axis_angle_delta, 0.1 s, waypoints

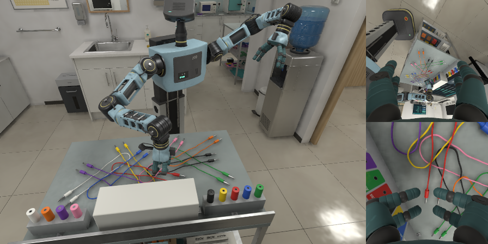R 468 -402 85, -1 1 -100, -70 71 2, 20, tips 19 -18 109, 19 18 109, -19 18 109, -19 -18 109. L 453 227 405, -1 -40 -91, 100 -3 0, 112, tips 19 66 131, 19 -66 131, -19 -66 131, -19 66 131. Base. Camera 991 -684 734, -66 49 -57, 60 80 -1

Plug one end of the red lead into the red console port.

right position: 0.1 0.0 -1.3; rotation: 0.18 -0.91 -0.37 1.1; gripper: 1.9; thumb: 0.0 0.0 0.1; index: 0.0 0.0 0.1; middle: 0.0 0.0 0.1; ring: 0.0 0.0 0.1
left position: -0.1 0.1 0.0; rotation: -0.16 0.14 -0.98 0.2
base: 0.0 0.0 0.0
